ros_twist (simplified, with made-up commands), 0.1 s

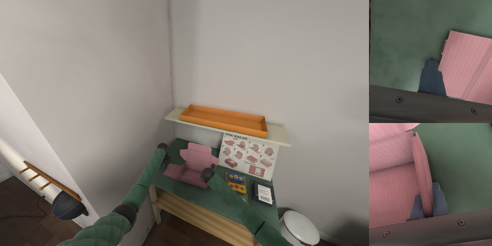R 808 -132 24, 49 -13 -86, -26 -97 0, 9. L 905 235 20, 0 0 -100, -26 -97 0, 0. Base. Camera 155 7 909, 86 6 -51, 7 -100 0

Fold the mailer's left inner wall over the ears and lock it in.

right_twist: {linear: {x: 0.000, y: 0.000, z: 0.000}, angular: {x: 0.00, y: 0.00, z: 0.00}}
right_gripper: {position: 0.000}
left_twist: {linear: {x: -0.005, y: 0.003, z: -0.030}, angular: {x: 0.00, y: 0.00, z: 0.00}}
left_gripper: {position: 0.000}
cmd_vel: {linear: {x: 0.000, y: 0.000}, angular: {z: 0.00}}
